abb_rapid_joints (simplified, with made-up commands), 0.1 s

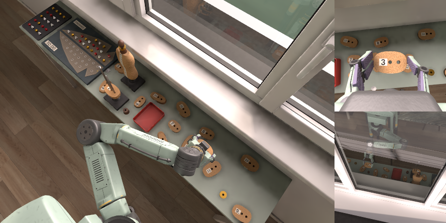R joints -72 91 67 141 -79 -91 -63, 642 15 157, 52 0 -85, -5 -100 -3, 85. Torso joints 613. Base. Camera 400 -32 1006, 27 29 -92, 70 -71 -2
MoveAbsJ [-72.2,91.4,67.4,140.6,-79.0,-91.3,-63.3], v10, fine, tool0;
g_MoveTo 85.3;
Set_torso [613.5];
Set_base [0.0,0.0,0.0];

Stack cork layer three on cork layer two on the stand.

MoveAbsJ [-81.0,89.4,62.5,138.9,-83.5,-91.9,-52.7], v400, fine, tool0;
g_MoveTo 79.8;
Set_torso [614.4];
